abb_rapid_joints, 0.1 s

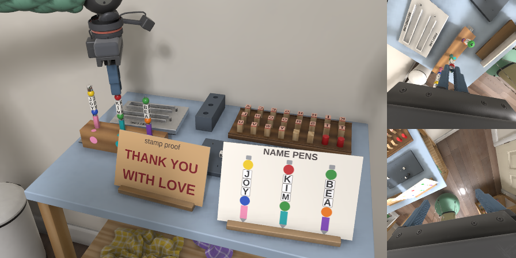R joints 121 50 -96 103 -67 102 -125, 718 -254 328, 0 0 -100, 0 -100 0, 110. L joints 133 57 -130 107 -70 82 168, 727 386 167, 0 0 -100, -80 -61 0, 12. Torso joints 487. Camera 154 -184 553, 71 46 -54, 52 -85 -3
T_ROB_R: MoveAbsJ [120.5,49.7,-96.4,103.0,-67.2,101.8,-125.4], vmax, fine, tool0;
T_ROB_R: g_MoveTo 110.0;
T_ROB_L: MoveAbsJ [133.1,57.4,-129.6,107.2,-69.9,82.0,167.9], vmax, fine, tool0;
T_ROB_L: g_MoveTo 12.3;
Set_torso [486.7];

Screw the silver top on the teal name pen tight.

T_ROB_R: MoveAbsJ [120.6,49.7,-96.4,103.0,-67.1,101.9,-125.5], vmax, fine, tool0;
T_ROB_L: MoveAbsJ [131.9,57.8,-127.8,107.1,-70.3,83.0,144.7], vmax, fine, tool0;
T_ROB_L: g_MoveTo 9.2;
Set_torso [485.4];
